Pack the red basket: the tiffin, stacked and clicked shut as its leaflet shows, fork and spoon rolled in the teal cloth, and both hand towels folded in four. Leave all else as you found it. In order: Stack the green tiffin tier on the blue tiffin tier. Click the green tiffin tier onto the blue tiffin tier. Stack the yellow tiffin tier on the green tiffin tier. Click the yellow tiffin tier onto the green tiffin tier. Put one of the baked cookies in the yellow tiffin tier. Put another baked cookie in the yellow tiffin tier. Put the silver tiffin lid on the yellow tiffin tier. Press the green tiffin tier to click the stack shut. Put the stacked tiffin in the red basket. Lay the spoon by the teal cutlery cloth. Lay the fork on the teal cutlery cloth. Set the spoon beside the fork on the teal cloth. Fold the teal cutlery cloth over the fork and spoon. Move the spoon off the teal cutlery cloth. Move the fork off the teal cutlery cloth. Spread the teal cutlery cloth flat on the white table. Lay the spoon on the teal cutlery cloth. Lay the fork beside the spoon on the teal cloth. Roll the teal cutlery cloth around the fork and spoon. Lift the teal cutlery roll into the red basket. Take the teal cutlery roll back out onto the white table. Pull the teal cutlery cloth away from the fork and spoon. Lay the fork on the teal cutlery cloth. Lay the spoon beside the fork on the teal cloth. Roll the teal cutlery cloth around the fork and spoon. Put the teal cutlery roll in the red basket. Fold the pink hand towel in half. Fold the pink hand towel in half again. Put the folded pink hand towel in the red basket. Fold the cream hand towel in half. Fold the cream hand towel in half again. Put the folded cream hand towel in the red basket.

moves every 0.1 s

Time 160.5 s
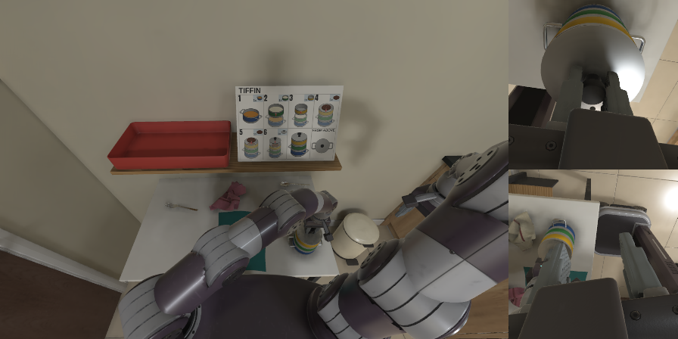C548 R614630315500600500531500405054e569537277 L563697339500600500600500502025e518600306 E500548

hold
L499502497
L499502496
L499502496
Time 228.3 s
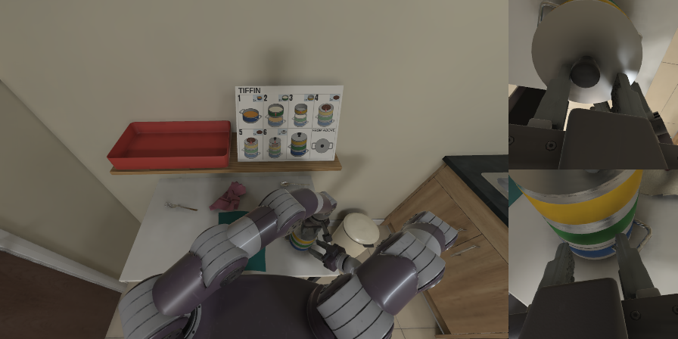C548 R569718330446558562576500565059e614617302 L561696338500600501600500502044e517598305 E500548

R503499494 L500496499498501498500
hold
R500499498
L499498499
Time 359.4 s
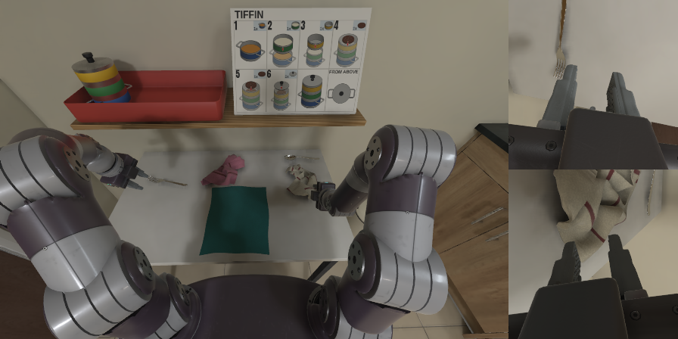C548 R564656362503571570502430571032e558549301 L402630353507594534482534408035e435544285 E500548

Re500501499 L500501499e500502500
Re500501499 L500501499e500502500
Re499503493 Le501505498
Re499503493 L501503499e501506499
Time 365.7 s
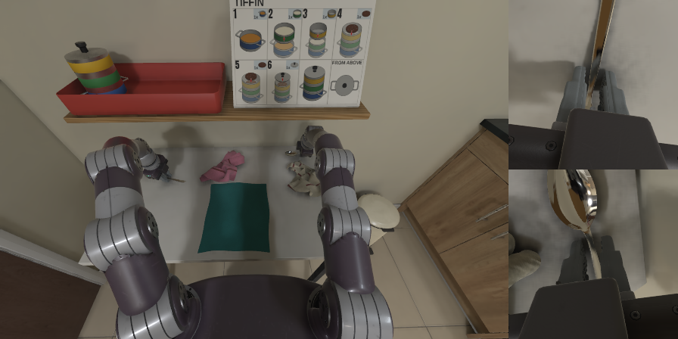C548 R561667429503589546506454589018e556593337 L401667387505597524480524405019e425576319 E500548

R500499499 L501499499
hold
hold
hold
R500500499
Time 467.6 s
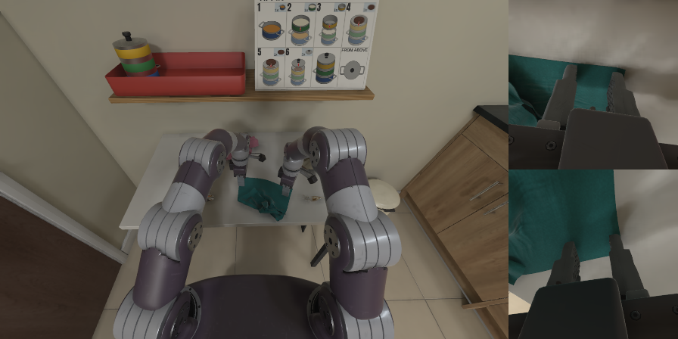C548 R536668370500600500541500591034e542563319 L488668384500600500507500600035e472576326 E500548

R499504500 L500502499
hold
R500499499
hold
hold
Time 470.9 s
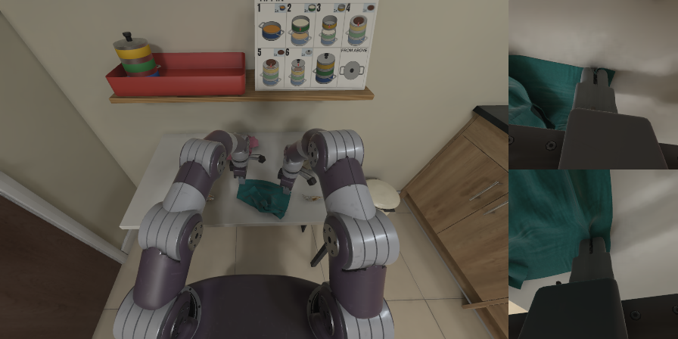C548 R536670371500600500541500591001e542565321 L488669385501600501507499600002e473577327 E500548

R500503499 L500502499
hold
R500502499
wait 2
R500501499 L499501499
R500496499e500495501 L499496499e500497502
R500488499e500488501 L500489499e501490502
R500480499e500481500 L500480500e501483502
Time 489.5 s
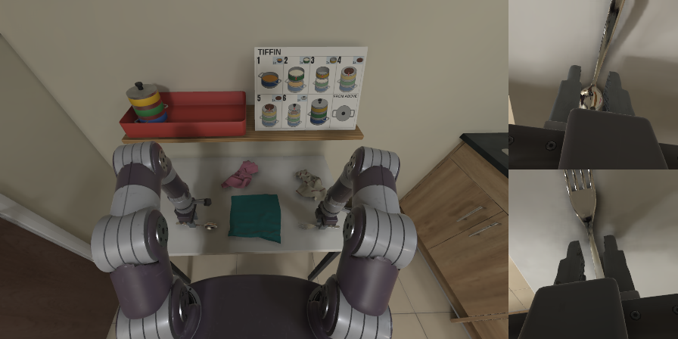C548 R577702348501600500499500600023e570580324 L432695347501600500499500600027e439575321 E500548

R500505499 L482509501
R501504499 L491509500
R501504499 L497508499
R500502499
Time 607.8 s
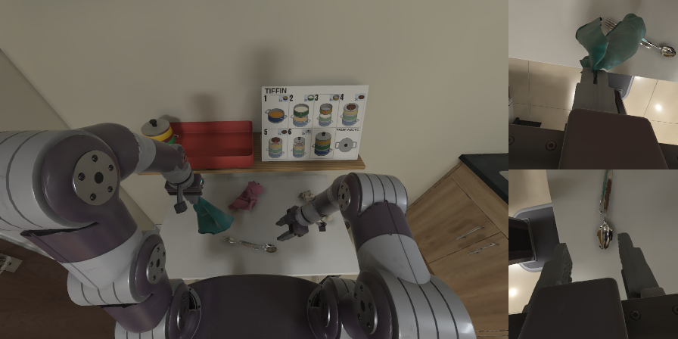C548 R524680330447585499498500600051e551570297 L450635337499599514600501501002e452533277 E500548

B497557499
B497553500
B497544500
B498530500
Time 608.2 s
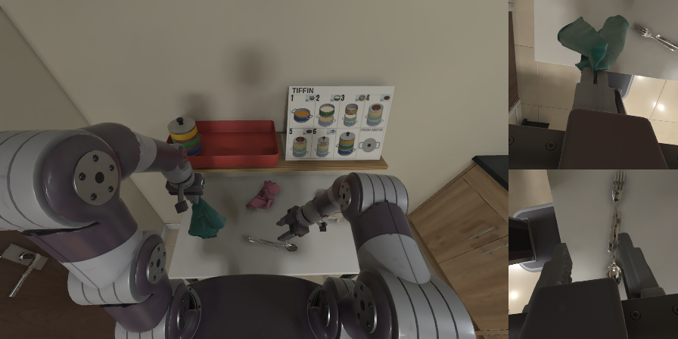C548 R527680330448585499499500600051e554570297 L453635337500599514600499501002e454533277 E500548

B499513500
hold
hold
hold
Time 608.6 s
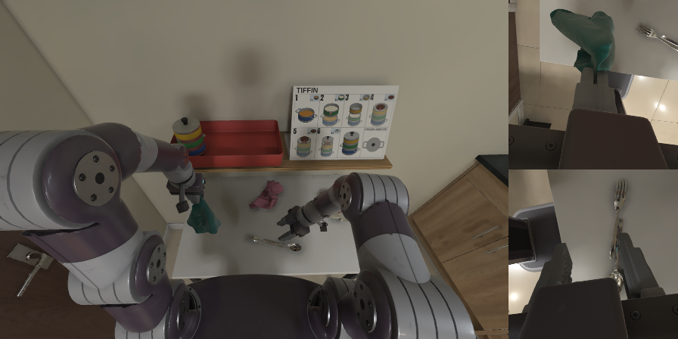C548 R526680330447585499499500600051e554570297 L452635337500599514600500501002e454533277 E500548

hold
hold
hold
R500499499
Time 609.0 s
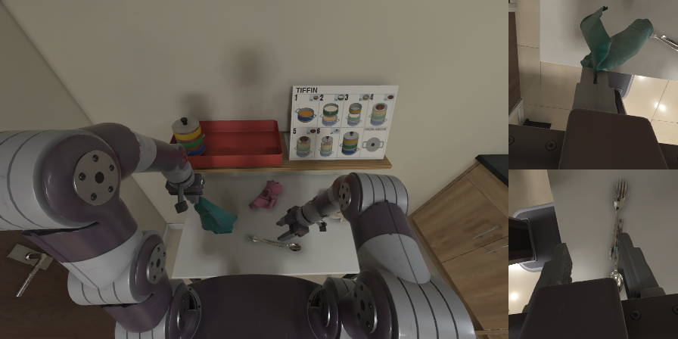C548 R526680330447585499498500600051e554570297 L452635337500599514600500501002e455533277 E500548

hold
hold
hold
hold
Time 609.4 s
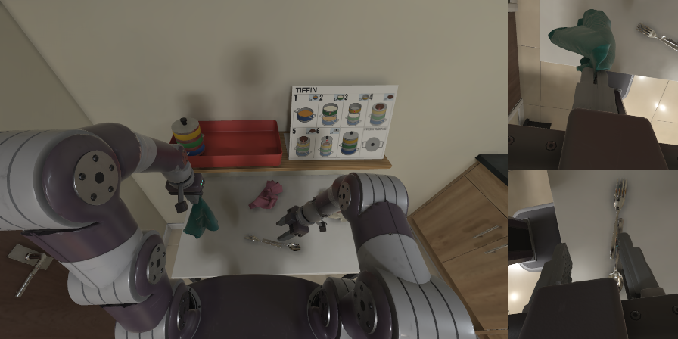C548 R526680330447585499498500600051e553570297 L452635337500599514600500502002e454533277 E500548

hold
hold
hold
hold
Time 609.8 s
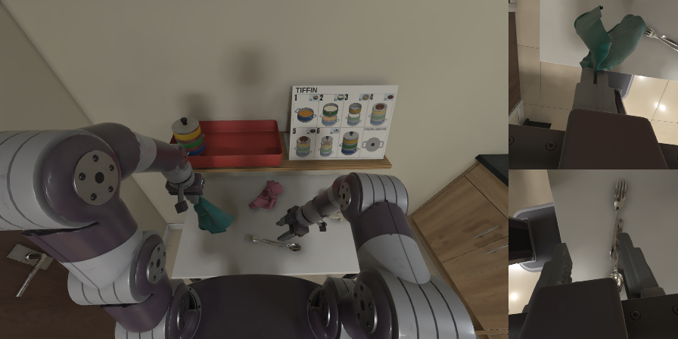C548 R526680330447585499499500600051e554570297 L452635337500599514600500501002e454533277 E500548

hold
hold
hold
hold
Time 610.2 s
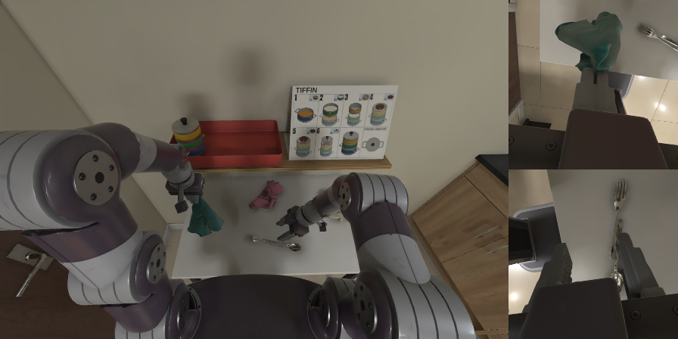C548 R526680330447585499499500600051e554570297 L452635337500599514600500502002e454533277 E500548

hold
hold
hold
hold
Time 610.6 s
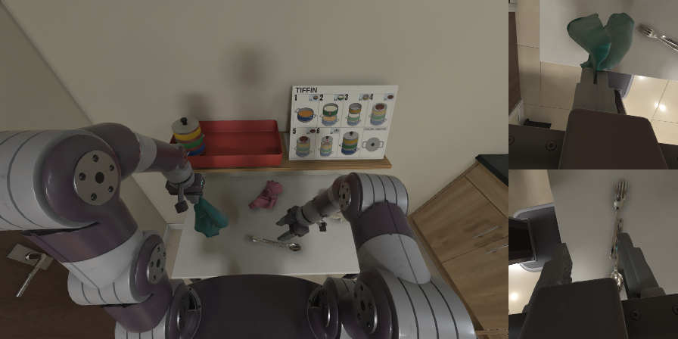C548 R526680330447585499499500600051e554570297 L452635337500599514600500502002e454533277 E500548

hold
hold
hold
hold
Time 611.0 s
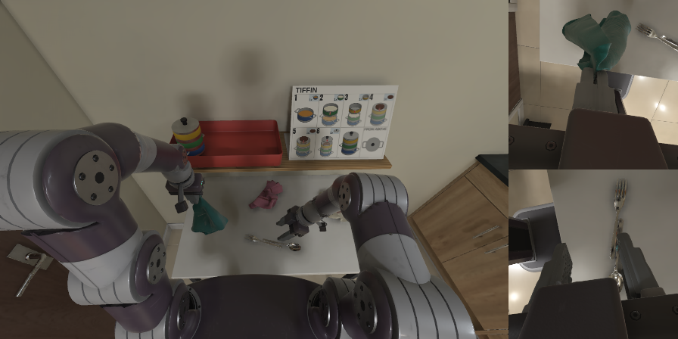C548 R526680330447585499499500600051e554570297 L452635337500599514600500502002e454533277 E500548

hold
hold
hold
hold
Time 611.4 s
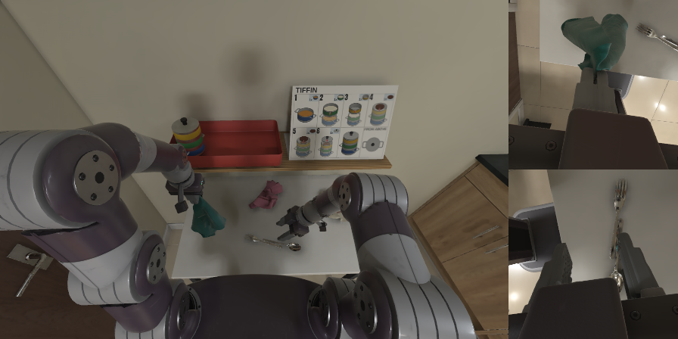C548 R526680330447585499499500600051e554570297 L452635337500599514600500502002e454533277 E500548

hold
hold
hold
hold
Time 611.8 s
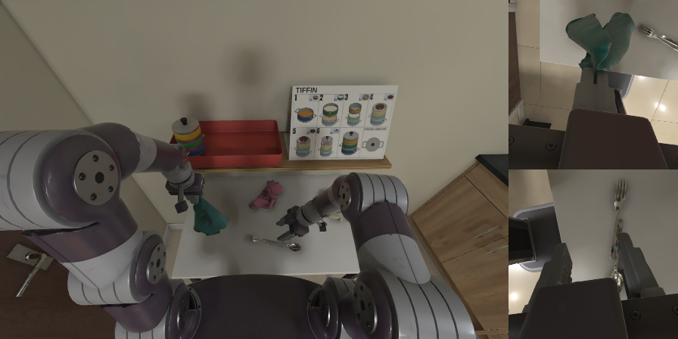C548 R526680330447585499499500600051e554570297 L452635337500599514600500502002e454533277 E500548

hold
hold
hold
hold
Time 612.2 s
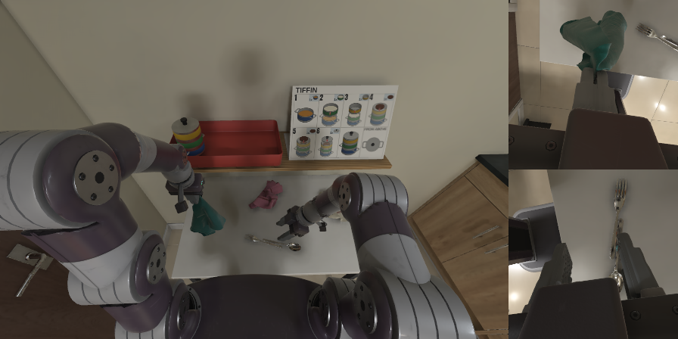C548 R526680330447585499499500600051e554570297 L452635337500599514600500502002e454533277 E500548

hold
hold
hold
hold
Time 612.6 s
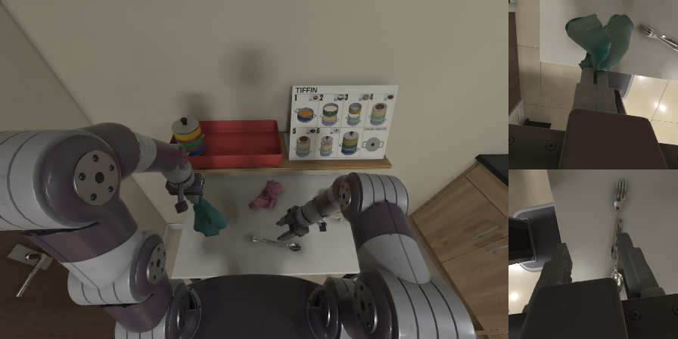C548 R526680330447585499499500600051e554570297 L452635337500599514600500501002e454533277 E500548

hold
hold
hold
hold
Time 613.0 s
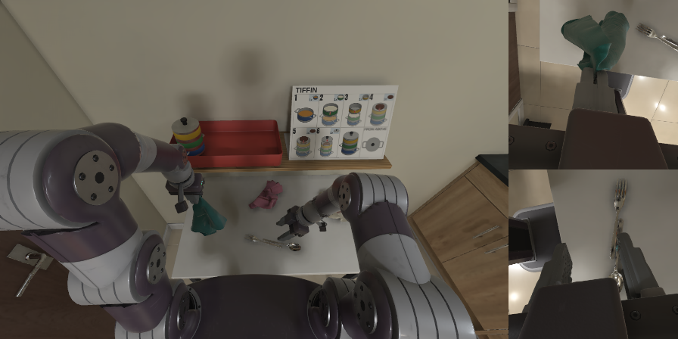C548 R526680330447585499499500600051e554570297 L452635337500599514600500502002e454533277 E500548

hold
hold
hold
hold
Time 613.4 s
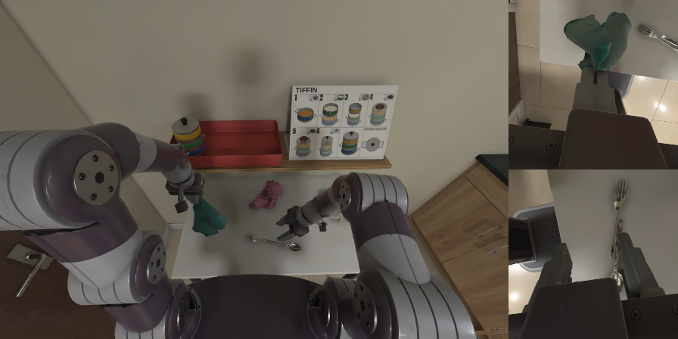C548 R526680330447585499499500600051e554570297 L452635337500599514600500502002e454533277 E500548

hold
hold
hold
hold
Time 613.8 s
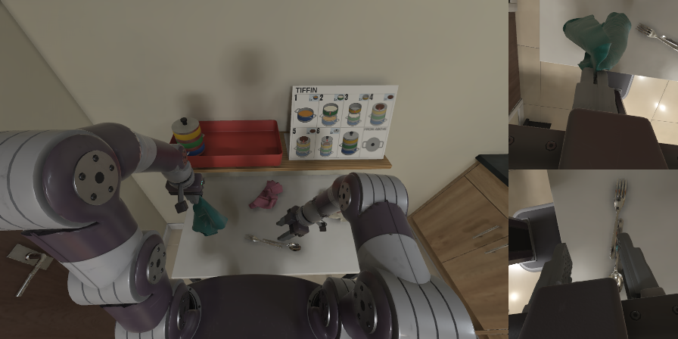C548 R526680330447585499499500600051e554570297 L452635337500599514600500501002e454533277 E500548

hold
hold
hold
L507502498
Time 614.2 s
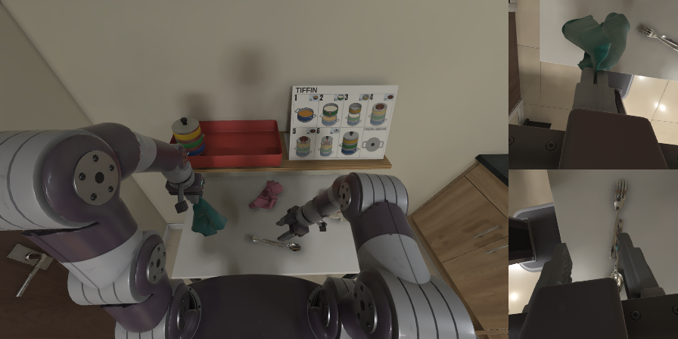C548 R526680330447585499499500600051e554570297 L452635337500599514600500502002e454533277 E500548

R500500499500500499497 L515505497
R500500499500500498500 L522508497499500500500
R500501499500500498500 L526511497
R499501500500500498500 L526513496499500499500
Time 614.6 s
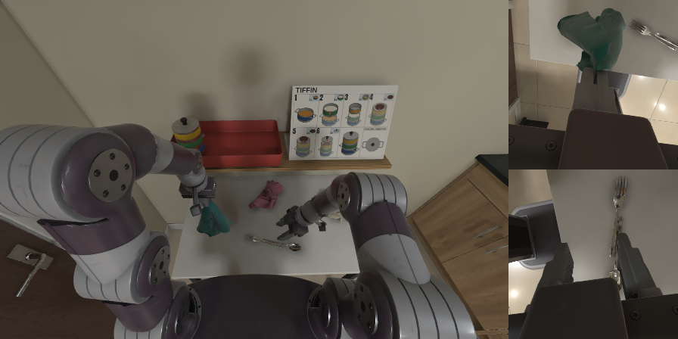C548 R526680330449586499499500600048e553570297 L460638337499599513600501502002e457534280 E500548

R498502500500500498500 L523514496499501499500
R498502499501500498500 L518515497499501499500
R498503499501500498497 L514516498499500500500
R497503500500500498500 L508516498499500500500
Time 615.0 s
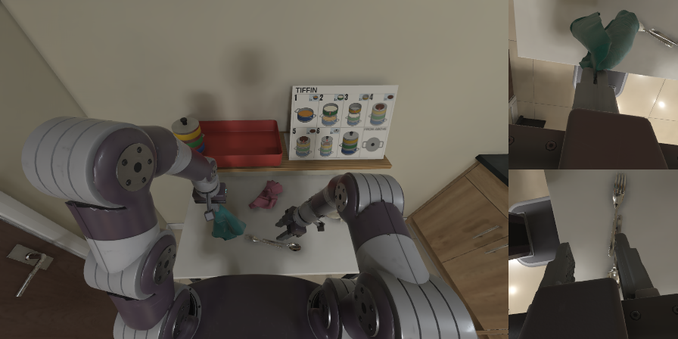C548 R525682330452588499499500600045e552570297 L469646336499599511600501502002e460536285 E500548

R497503500500500497500 L504517498499500500500
R496504500500501496500 L499518498499500499500
R496506501500502496500 L496519499499500499500
R494507502500502495500 L493520500498500500500
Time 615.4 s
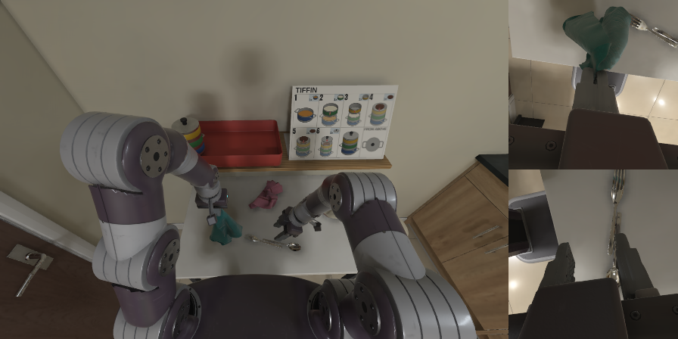C548 R524684330456590500500500600045e550571298 L468653336500600509600500502002e461539292 E500548

R494507502501501495497 L491520500
R493507502501501496500 L490521500499500500500
R492508502500502496500 L489521500499500500500
R491508502500503496500 L487521500499500500500
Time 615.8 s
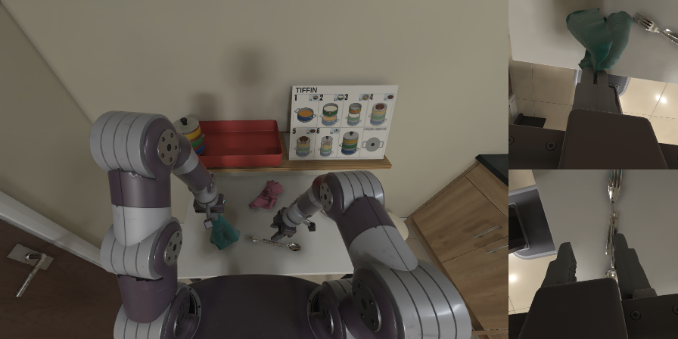C548 R520688332463593501503500600042e546572300 L464663337500600507600500502002e460544301 E500548

R491507503500503496500 L485521500499500500500
R490507503500503496500 L483522499499500500500
R488507503500503496497 L481522500499500500500
R487508503500503496500 L478522500499500500500
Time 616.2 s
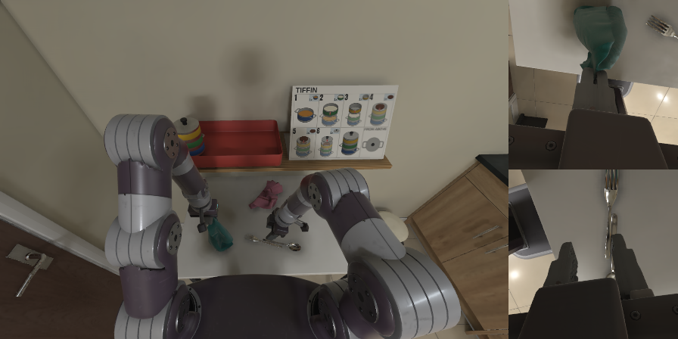C548 R516691333469595502507500600039e541574302 L456673337500600504600499502002e456550310 E500548

R487508503500503496500 L477523500499500500500
R487508503500503496500 L476523500499500501500
R486508504500503497500 L476523500498500501500
R486508504500503497500 L476522500
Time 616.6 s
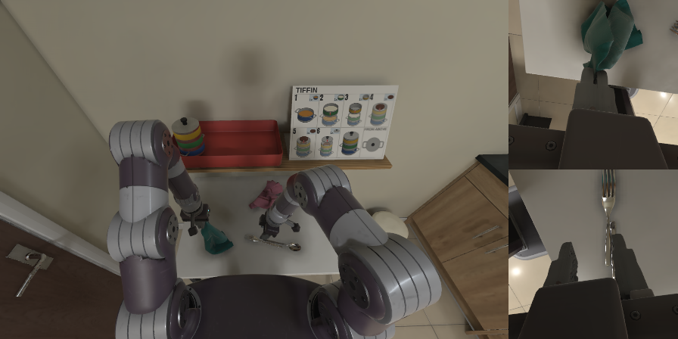C548 R510695335474597503512500599039e535576305 L446683337500600502600500502002e449558318 E500548

R486508503500503497497 L476522500499500500500
R487507502500503496500 L477521500499500500500
R487507502500503497500 L478521500
R487508503500503497500 L479521500
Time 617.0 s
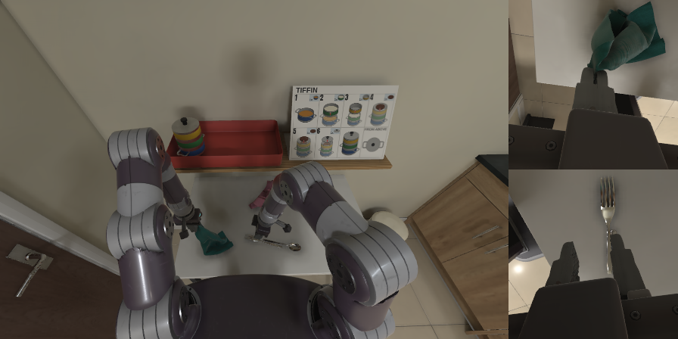C548 R504699336480598503516500599036e529578309 L437693338501600500600499502002e441567323 E500548

R487508503 L480521500
R487507503500502499500 L480520500
R487507503500502499497 L481520499
R487508502500502499500 L481520499
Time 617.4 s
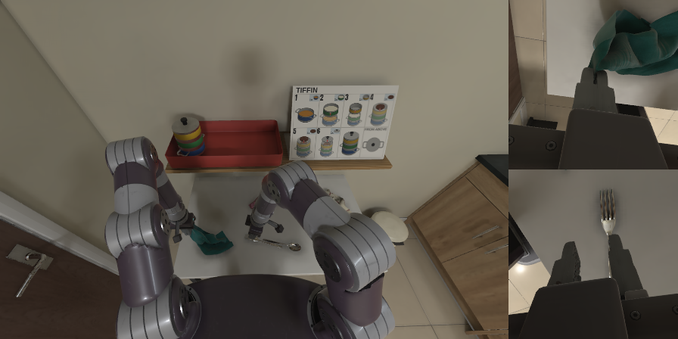C548 R498702338482598503519500598033e522581312 L428702338500600500600500502002e433575326 E500548

R487508502500502499500 L481520500
R487507502500502498500 L481520500
R487507502500502498500 L481520500
R487508503500502499500 L481520499500500500500
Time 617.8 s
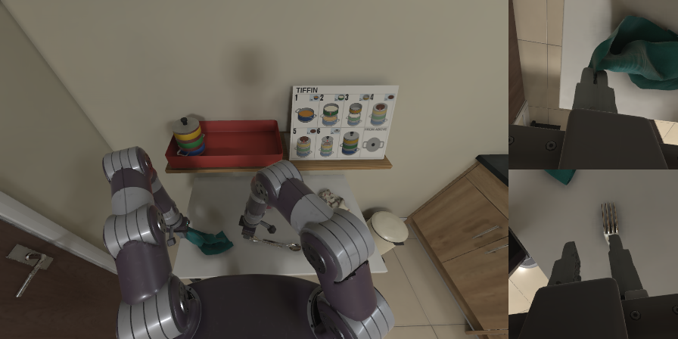C548 R493706339485599504522500598033e516584315 L419711338500600500600500502002e425584327 E500548

R488507502500502499500 L482519499
R490505502500502499500 L486515499
R492504501 L490510499
R497502500500501500500 L495504499
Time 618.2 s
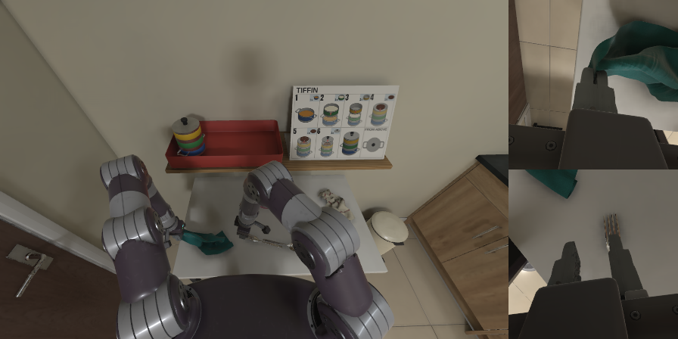C548 R489708340487599504524500597033e511586317 L414717338500600500600500502002e420591327 E500548

hold
R501499499
hold
hold
hold
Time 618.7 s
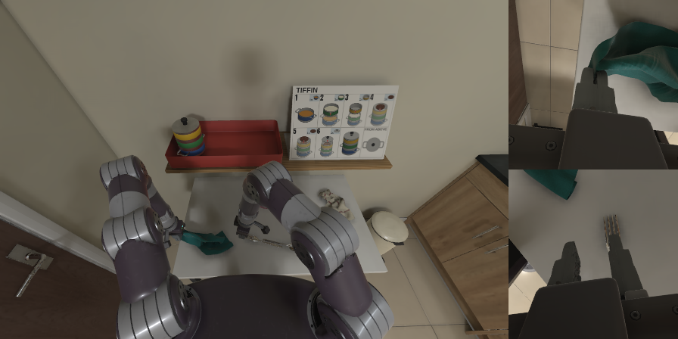C548 R488708340487599504524500597033e511587317 L413717338500600500600500502002e419592327 E500548

R495504498500499500500
R488509497500497500506
R481515496500495499500
R477520497500494499506
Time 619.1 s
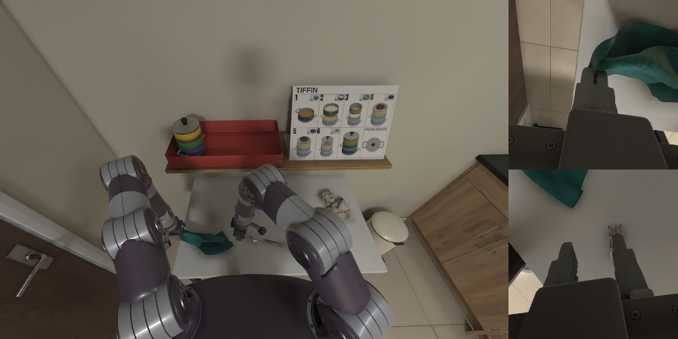C548 R484712339487599503520500598039e507591317 L413717338500600500600500502002e419592327 E500548

R477522496500493499500
R479522496500493499500
R482522496500494499500 L501499499
R485522497500496500500
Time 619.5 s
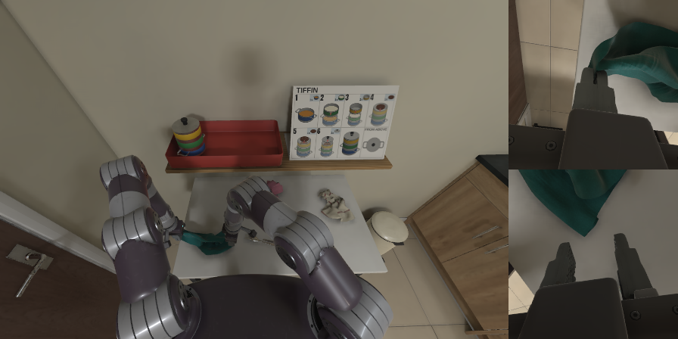C548 R475722337490599501511500599043e500601316 L414717338500600500600500502002e420592327 E500548

R488522498
R491521498500499501503
R495518498
R498514499
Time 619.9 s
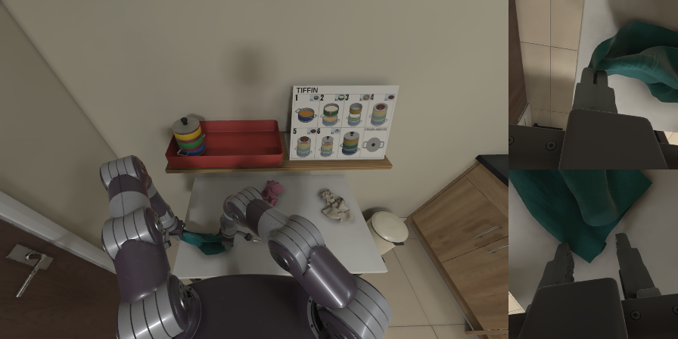C548 R471731337490599500509501600046e497611316 L414717338500600500600500502002e420592327 E500548

R500509499
R501506499
hold
hold
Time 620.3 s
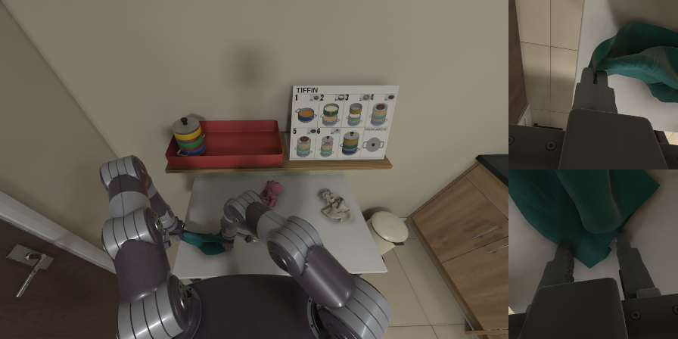C548 R470734337489599501509500600046e497614316 L414717338500600500600500502002e419592327 E500548

hold
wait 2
R501500500
R501501500
R500502499
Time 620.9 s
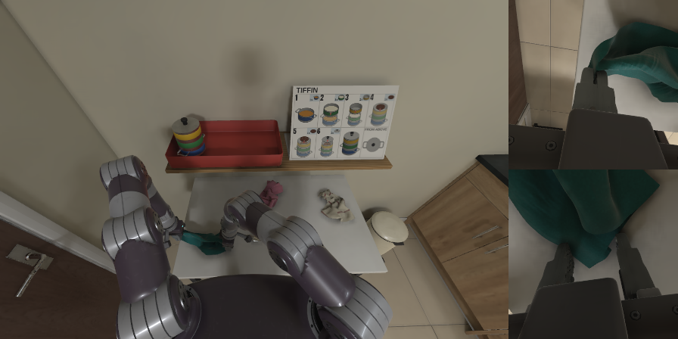C548 R471735337489599501509500600046e497614316 L414717338500600500600500502002e419592327 E500548

R500501499
R500501499
R501502499500500500490
R501501499500500500490
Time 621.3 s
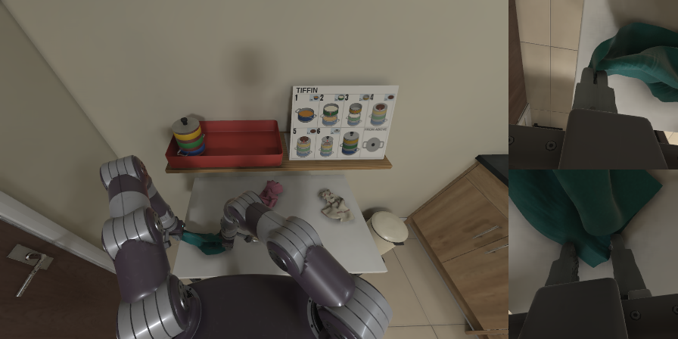C548 R470735337489599500509501600036e497615316 L413717338500600500600500502002e419592327 E500548

R501501499501500500497
hold
hold
R501501499500500500500
R501501499500500500490
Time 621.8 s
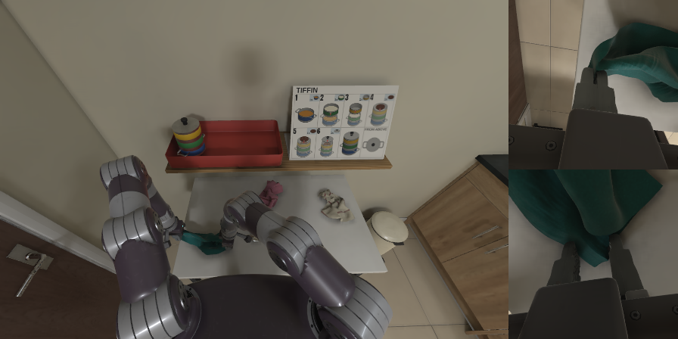C548 R470735337489599501509500600033e497615316 L413717338500600500600500502002e419592327 E500548

hold
hold
hold
R501502499500500500490
hold
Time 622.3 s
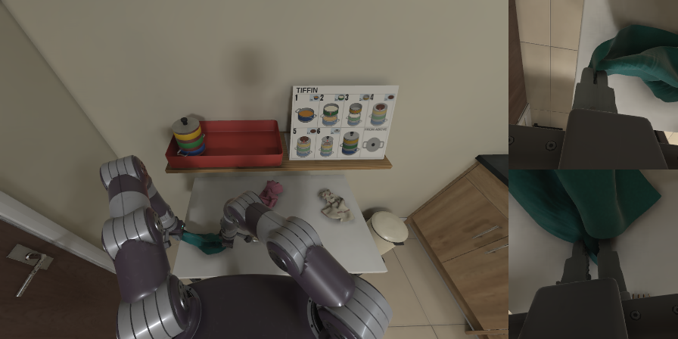C548 R470735337489599500509500600014e497615316 L413717338500600500600500502002e419592327 E500548

R501501499500500500497
hold
R501501499501500500494
R502501499501500500494
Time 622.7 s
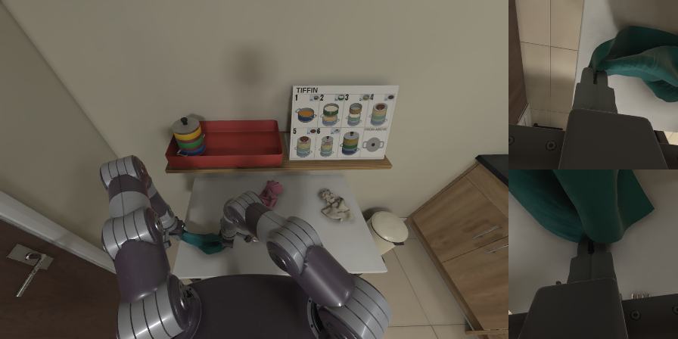C548 R470735337489599501509500600004e497615316 L413717338500600500600500502002e419592327 E500548

hold
hold
R501502499
R501502499500500500490
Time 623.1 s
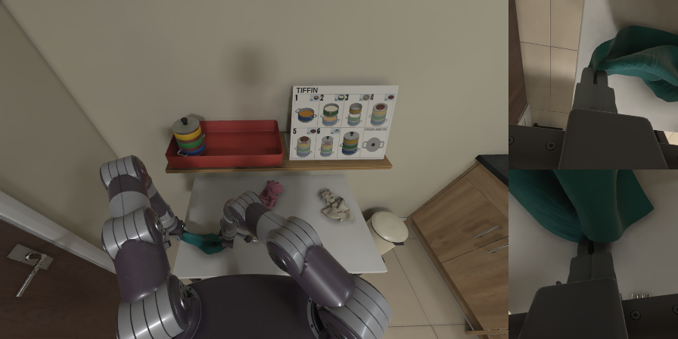C548 R470735337489599501509500600004e497615316 L414717338500600500600500502002e419592327 E500548

R501501499
hold
hold
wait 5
R502495499 L501496500
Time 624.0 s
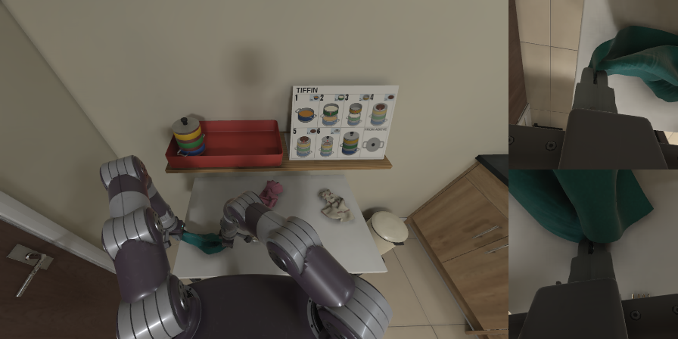C548 R470735337489599501509500600003e497615316 L413717338500600500600500502002e419592327 E500548

R502488499 L501492500
R503478499 L502487499
R504472499 L503484498
R505468499 L503481499
